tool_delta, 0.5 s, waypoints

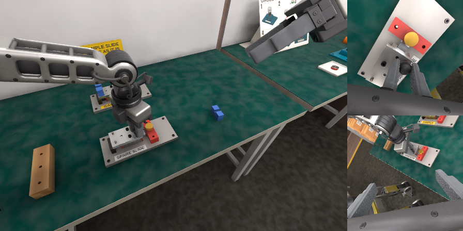R 145 133 282, -74 67 -1, 31 36 88, 110. L -111 391 308, 0 100 0, 75 0 -66, 21. Base. Camera 1285, 0 73 69, 100 0 0

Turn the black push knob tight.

R500500500 L500500499500500630479 B500500500
